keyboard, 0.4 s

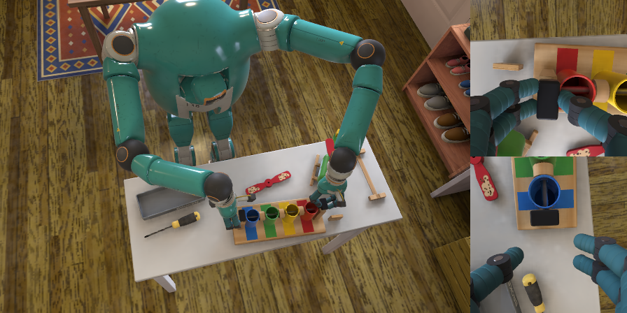R 51 1054 328, 20 98 3, 15 0 -99, 48, tips 0 -33 145, 12 32 147, -12 32 146. L 355 1094 377, 3 98 -20, -99 0 -14, 15, tips 0 16 144, 12 -16 146, -12 -16 146. Base. Camera 1238, 5 90 44, 100 -6 0

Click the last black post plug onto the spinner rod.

R> x1 L> f11 x14
